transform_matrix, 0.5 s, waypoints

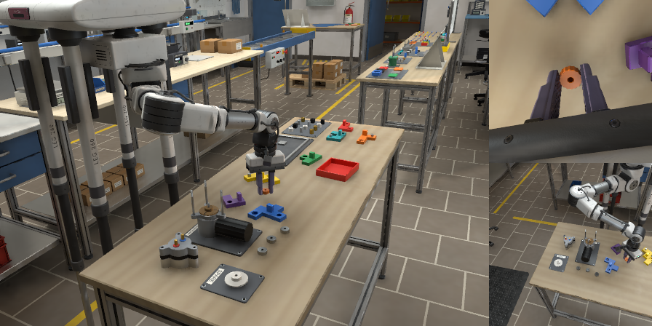R 578 156 35, 0 -1 -100, -57 -82 1, 24. Base. Camera 1315 -788 628, -60 70 -39, 76 64 -4
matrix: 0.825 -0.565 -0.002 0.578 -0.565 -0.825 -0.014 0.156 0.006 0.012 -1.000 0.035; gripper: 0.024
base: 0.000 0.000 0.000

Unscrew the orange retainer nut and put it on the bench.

matrix: 0.803 -0.596 0.004 0.578 -0.596 -0.803 -0.010 0.160 0.009 0.006 -1.000 0.014; gripper: 0.039
